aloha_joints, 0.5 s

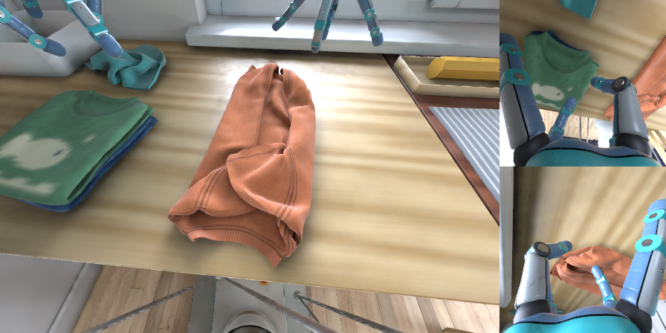R joints 74 30 -65 69 77 -89 -103, 545 -136 91, -2 0 -100, -90 44 2, 46, tips 0 -30 123, 96 0 108, 0 30 123, -92 0 112. L joints 84 62 -83 116 -89 78 35, 409 220 144, -1 0 -100, 82 -58 -1, 36, tips 0 25 123, 96 0 109, 0 -24 123, -93 0 111. Torso joints 400. Base. Head 0 56. Camera 148 0 240, 56 0 -83, 0 -100 0
[1.460, 1.084, -1.449, 2.023, -1.550, 1.356, 0.619, 0.28, 0.000, 0.025, 0.123, 0.096, 0.000, 0.109, 0.000, -0.024, 0.123, -0.093, 0.000, 0.111, 1.284, 0.524, -1.128, 1.208, 1.339, -1.560, -1.794, 0.36, 0.000, -0.030, 0.123, 0.096, 0.000, 0.108, 0.000, 0.030, 0.123, -0.092, 0.000, 0.112, 0.400, 0.000, 0.000, 0.000, 0.002, 0.977]

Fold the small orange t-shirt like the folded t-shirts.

[1.460, 1.083, -1.449, 2.023, -1.550, 1.356, 0.619, 0.28, 0.000, 0.025, 0.123, 0.096, 0.000, 0.108, 0.000, -0.025, 0.123, -0.096, 0.000, 0.108, 1.345, 0.308, -1.146, 0.895, 1.344, -1.525, -2.063, 0.51, 0.000, -0.040, 0.123, 0.096, 0.000, 0.108, 0.000, 0.040, 0.123, -0.096, 0.000, 0.108, 0.400, 0.000, 0.000, 0.000, 0.002, 0.976]
